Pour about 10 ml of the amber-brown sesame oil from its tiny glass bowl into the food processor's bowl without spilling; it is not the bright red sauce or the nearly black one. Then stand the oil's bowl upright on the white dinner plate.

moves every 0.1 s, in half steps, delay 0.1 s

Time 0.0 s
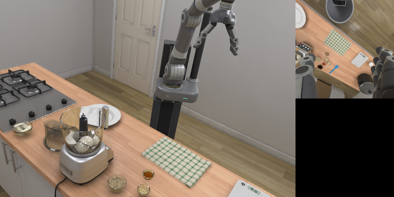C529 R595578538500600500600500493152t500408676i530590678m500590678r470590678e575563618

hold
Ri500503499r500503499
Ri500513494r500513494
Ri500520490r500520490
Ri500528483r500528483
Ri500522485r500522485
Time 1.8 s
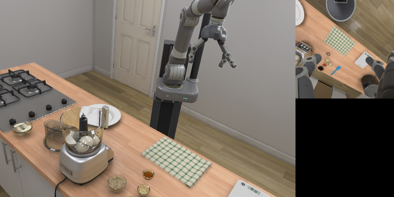C529 R585596528500600500600500491118t500425676i530619662m500567678r470619662e573563619

R454582454494504500500t500508500m500488500
R454582454491502501500t500508500m500489500
R451582455489502500500t500509500m500495500
R453580456489504500500t500509500m500496500
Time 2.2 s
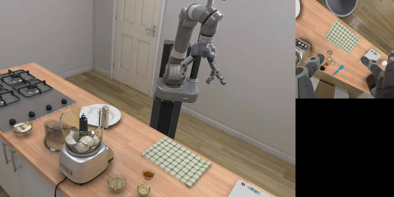C529 R576612519500600497599500489099t500433676i530619662m500554678r470619662e571563617

R453582456489502500500t500509500
R453582456487502499500t500510500
R453582456487502499500t500501500i500505496m500493500r500505496
R451582455488502502500t500508500i500502498m500481498r500502498
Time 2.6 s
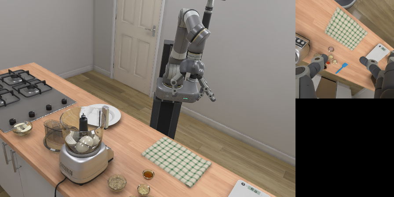C529 R565633507501599489599498486084t500444676i530619662m500551678r470619662e570564614

R454582454488502502500t500502500i500505495m500501500r500505495
R454582454489504500500t500503499i500505496r500505496
R453582456489502500500i500505496r500505496
R453584456488502502500i500505496r500505496
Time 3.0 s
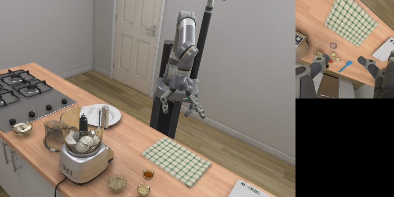C529 R555651497500598482599497484078t500447676i530620661m500548678r470620661e567567607

R455584456488502502500i500504496r500504496
R457584457488502502500i500502498r500502498
R456586459488502502500i500502498r500502498
R458588460488502502500i500503497r500503497
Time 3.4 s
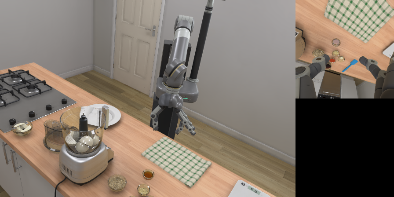C529 R545670487499597475598496482080t500447676i530622659m500550678r470622659e564571598

R460588460489502500500
R462590461489502500500
R465594464490502503500
R469596469493502502500i500504496r500504496
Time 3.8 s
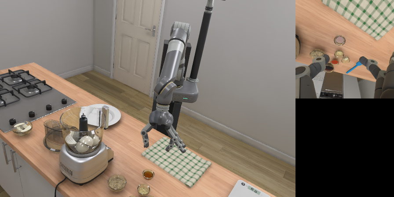C529 R537688479499595469598495480080t500447676i530622659m500550678r470622659e558578587

R475590475496502500500
R481584482
R489566489497500501500e493530469
R497546497
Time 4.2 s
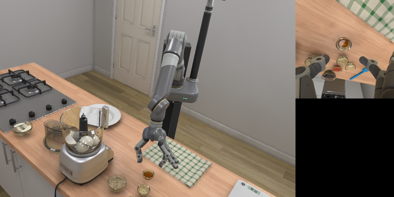C529 R531708474498594467598495478080t500447676i530622659m500550678r470622659e553588576

R502524501
R500508500
hold
hold
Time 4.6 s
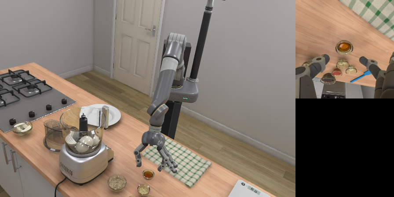C529 R531714473497594466598495479080t500447676i530622659m500550678r470622659e553590574

R500502500
R500514500
R500528500
R500540500
R500544500
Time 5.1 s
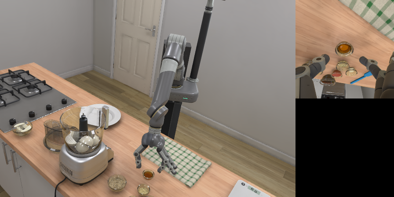C529 R531716473497594466598495479080t500447676i530622659m500550678r470622659e552592572

R499538502
R500526500
R502514501
hold
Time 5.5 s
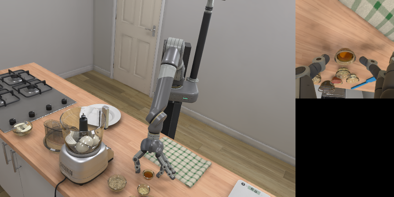C529 R531726473497594466598495479080t500447676i530622659m500550678r470622659e551596569

hold
Rt500505500i500503498m500496500r500503498
Rt500512500m500488500
Rt500512500m500488500
Rt500512500m500488500
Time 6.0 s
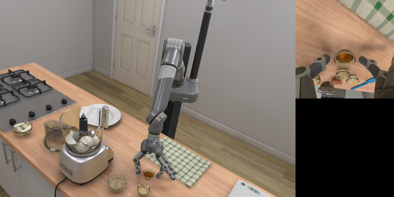C529 R531726473497594466598495479073t500451676i530623658m500547678r470623658e551596569

Rt500501500m500498500
Rt500505499i500497503m500492498r500497503
Rt500509499i500493506m500486497r500493506
Rt500512498i500493506m500482496r500493506
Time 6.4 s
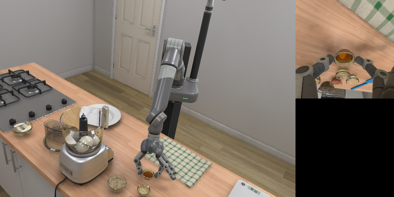C529 R531726473497594466598495479057t500458676i530624657m500538678r470624657e551596569

Ri500492506r500492506
Rt500513498i500492506m500482496r500492506
Ri500492506r500492506
Ri500492505r500492505
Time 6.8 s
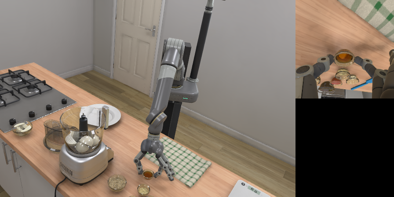C529 R531726473497594466598495479053t500460676i530615665m500536677r470615665e551596569

Ri500492505r500492505
Ri500492505r500492505
R500498500i500492505r500492505
R500488500
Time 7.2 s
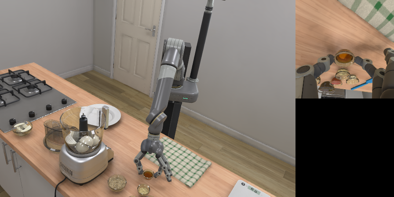C529 R531726473497594466598495479053t500460676i530605671m500536678r470605671e551596569

R500474500
R499454502
R499436502
R500418500
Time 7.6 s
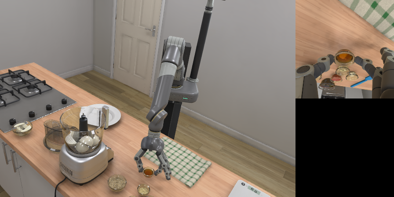C529 R531722473497594466598495479053t500460676i530600675m500536678r470600675e552593571

R500406500500502500500
R497398501500506500500
R496394500500510500500e527466534
R494394500502512501500
